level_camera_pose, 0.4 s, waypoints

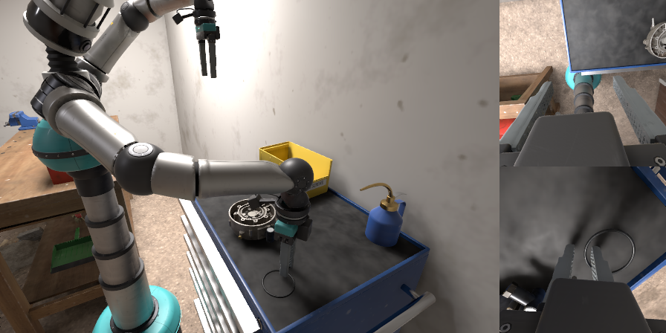R 80 443 420, -2 100 0, -49 -1 -87, 22. L -134 62 867, 0 100 0, 46 0 -89, 80. Camera 461, 0 42 91, 100 1 0
R520611355498600500451499413022 L466516467500600500546500411080

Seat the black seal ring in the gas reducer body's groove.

R519613354499600500451499413022
